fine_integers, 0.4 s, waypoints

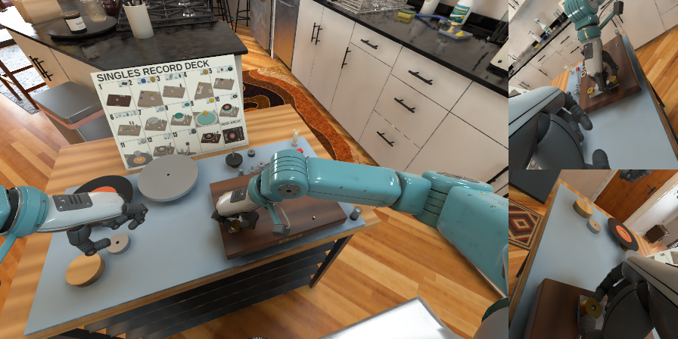R 403 -61 62, -1 0 -100, 48 88 -1, 10, tips 17 29 107, 18 63 108, 7 43 66. L 387 151 174, 1 0 -100, -42 91 0, 19, tips 17 -23 106, 17 -70 108, 6 -44 74. Base. Head -18 49. Camera 143 -24 560, 63 -20 -75, -30 -95 0
40255,-6077,6239,-7719,-30372,71,951,1748,2889,10657,1790,6344,10808,653,4337,6625,38703,15138,17359,-6735,30624,34,1876,1686,-2330,10650,1689,-7042,10787,642,-4370,7398,0,0,0,-3098,8478

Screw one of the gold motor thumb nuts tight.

40176,-6047,6140,-12025,-29037,52,0,1823,3816,10280,1976,5338,10312,654,4439,6322,38728,15167,17339,-6734,30623,35,1885,1681,-2325,10649,1686,-7050,10786,644,-4372,7410,2,8,1,-3093,8477
